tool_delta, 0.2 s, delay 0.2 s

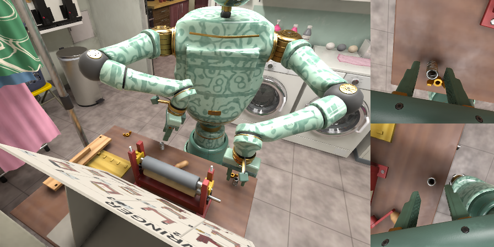R -73 531 572, -34 94 -2, -7 -1 100, 41. L 188 588 396, 1 100 0, -90 1 44, 41. Base. Camera 619, 1 64 77, 100 -1 0

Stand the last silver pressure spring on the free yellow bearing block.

R500500500 L500500499500500500460 B500500500
